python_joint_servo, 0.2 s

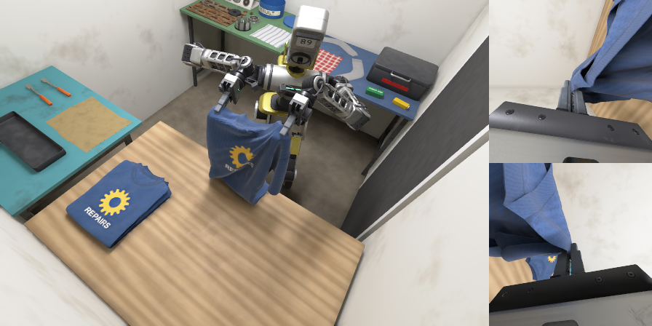R joints 141 60 -104 123 58 -90 -12, 475 -299 1195, 87 -35 -34, 31 -13 94, 5. L joints 102 8 -58 81 46 -75 -46, 580 -66 1233, 85 -40 -34, -31 15 -94, 3. Torso joints 315. Base. Camera 1178 -170 1841, -60 -1 -80, -12 99 8
right.servo_j([2.461, 1.049, -1.812, 2.150, 1.015, -1.574, -0.218])
right.gripper.move(0.005)
left.servo_j([1.780, 0.135, -1.020, 1.411, 0.807, -1.303, -0.806])
left.gripper.move(0.003)
torso.move(0.315)
base.move(0.000, 0.000, 0.000)

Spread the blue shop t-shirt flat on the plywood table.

right.servo_j([2.485, 1.098, -1.802, 2.194, 1.025, -1.624, -0.225])
right.gripper.move(0.006)
left.servo_j([1.784, 0.106, -1.018, 1.411, 0.813, -1.299, -0.806])
left.gripper.move(0.000)
base.move(0.007, 0.000, 0.024)
